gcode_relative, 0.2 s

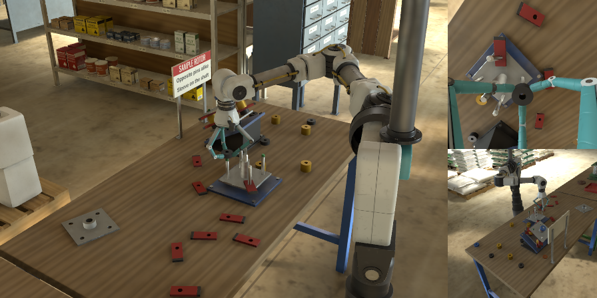R 519 -394 112, 0 0 -100, 100 1 0, 33, tips 0 -22 167, 19 11 167, -21 12 167. Base. Camera 44 1062 988, 28 -83 -48, -95 -31 -1

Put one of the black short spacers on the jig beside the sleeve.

G91 G1 X-0.4 Y0.1 Z-11.2 A0.0 B0.0 C0.0 S18.0
